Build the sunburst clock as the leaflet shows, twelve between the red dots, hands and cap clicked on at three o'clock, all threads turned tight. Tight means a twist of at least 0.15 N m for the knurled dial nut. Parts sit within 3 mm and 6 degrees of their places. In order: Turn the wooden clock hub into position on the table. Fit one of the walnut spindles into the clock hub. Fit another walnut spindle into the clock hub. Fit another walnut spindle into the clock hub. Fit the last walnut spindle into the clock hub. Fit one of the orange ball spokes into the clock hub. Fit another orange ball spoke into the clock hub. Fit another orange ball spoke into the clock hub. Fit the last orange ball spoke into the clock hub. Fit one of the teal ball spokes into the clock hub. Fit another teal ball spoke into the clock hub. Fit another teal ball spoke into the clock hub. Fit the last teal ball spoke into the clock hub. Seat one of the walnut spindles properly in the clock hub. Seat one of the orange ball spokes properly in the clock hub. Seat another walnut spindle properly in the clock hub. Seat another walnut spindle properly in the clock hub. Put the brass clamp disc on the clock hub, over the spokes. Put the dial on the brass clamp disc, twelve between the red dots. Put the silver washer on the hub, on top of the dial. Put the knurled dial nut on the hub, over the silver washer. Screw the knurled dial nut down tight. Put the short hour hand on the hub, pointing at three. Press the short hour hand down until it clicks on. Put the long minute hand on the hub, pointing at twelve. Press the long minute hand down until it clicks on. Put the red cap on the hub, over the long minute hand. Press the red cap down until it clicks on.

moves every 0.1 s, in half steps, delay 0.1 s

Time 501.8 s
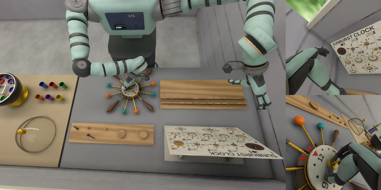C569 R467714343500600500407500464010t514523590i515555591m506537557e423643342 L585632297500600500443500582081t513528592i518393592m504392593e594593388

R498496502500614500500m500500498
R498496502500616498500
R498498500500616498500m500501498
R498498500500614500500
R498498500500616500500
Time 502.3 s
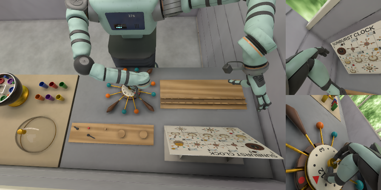C569 R468714343500600500425500566010t514523590i514555592m506537554e422639341 L585632297500600500443500582081t513528592i518393592m504392593e594593388

R498498502500616498500
R498498502500616498500
R498498500500616498500
R496498500500614498500e405504511
R496498502500614498500
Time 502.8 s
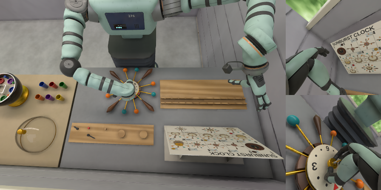C569 R468714343499600500524500597010t514523590i515555591m506538553e400641342 L585632297500600500443500582081t513528592i518393592m504392593e594593388

R496498502500616498500
R496498502500612498500e427474518
R498496502500590498500
R498496502500564498500
R498496504500536498500
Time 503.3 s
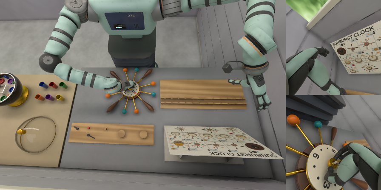C569 R468714342499600500593501536010t514523590i514555592m506538553e384634345 L585632297500600500443500582081t513528592i518393592m504392593e594593388

hold
hold
hold
Rt501503499i501495498
R498496502498498500500t500501499i500498499
Rt500499500i500501500
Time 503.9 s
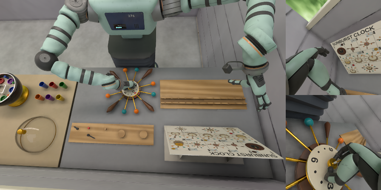C569 R467714342500600500596500527010t514523590i514555592m506538553e384633345 L585632297500600500443500582081t513528592i518393592m504392593e594593388

R498498504500494500500t500498500i500501500
R500498504500476500500t500498500i500502500
R500498502500450500500t500497500i500502500
R498498502500420500500t499494501i499506500m500500501
R500498502500398500500t499495500m500499505
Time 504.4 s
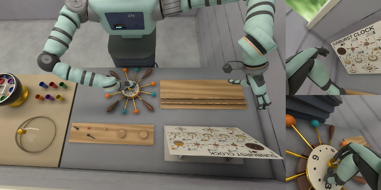C569 R467714342499600500585500553015t514520590i514558592m506538553e387640345 L585632297500600500443500582081t513528592i518393592m504392593e594593388

R500498504500388500500m500500505e585516480
R500498504500386500500t500499500i500502500m500500505
R500496504498386502500m500500505
R498496504498386502500e597494491
R496498502498386502500
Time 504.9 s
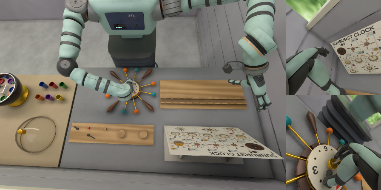C569 R468714343501600500496500600021t513516591i514563592m506537560e411641341 L585632297500600500443500582081t513528592i518393592m504392593e594593388

R496498502498386502500m500500501
R496498502498386502500
R498498500496384502500
R498496500496384502500m500500501
R496496502498386502500
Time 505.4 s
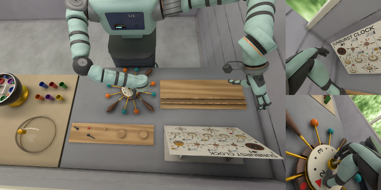C569 R467714343500600501409500542021t513516591i514563592m506537562e425641342 L585632297500600500443500582081t513528592i518393592m504392593e594593388

R496498502498388500500
R496498500498386500500
R498498502498386500500
R498498502500392500500
R498498502500412500500
